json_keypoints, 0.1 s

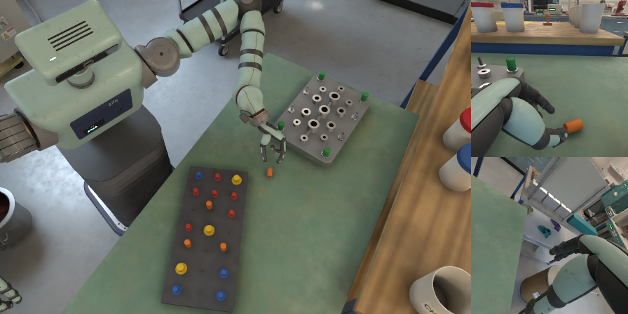R 507 -324 335, 0 0 -100, 98 -21 0, 81, tips 13 -10 103, 18 89 104, 3 90 105. L 549 307 36, 45 -55 -71, -77 -64 0, 16, tips 13 -20 104, 13 -59 105, 5 -36 63. Base. Camera 845 -125 908, -37 35 -86, 68 74 1
{"right": {"points": [507.4, -324.0, 454.7, 458.3, -313.4, 334.7, 556.7, -334.5, 334.7], "thumb": [12.7, -10.3, 103.3], "index": [17.8, 89.0, 104.3], "middle": [3.4, 89.6, 105.3]}, "left": {"points": [495.4, 372.6, 120.9, 535.4, 295.6, 36.2, 562.9, 318.2, 36.0], "thumb": [12.8, -19.6, 104.1], "index": [12.6, -59.2, 105.1], "middle": [5.3, -36.5, 62.6]}, "base": [0.0, 0.0, 0.000]}

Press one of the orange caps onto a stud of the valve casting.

{"right": {"points": [507.8, -324.0, 454.5, 458.7, -313.4, 334.5, 557.0, -334.4, 334.5], "thumb": [12.6, -10.3, 103.3]}, "left": {"points": [501.5, 363.8, 112.8, 541.1, 286.7, 28.0, 568.8, 309.5, 27.7], "thumb": [12.1, -19.3, 103.9], "index": [12.4, -59.4, 105.1], "middle": [5.3, -36.5, 62.7]}, "base": [0.1, 0.1, 0.000]}
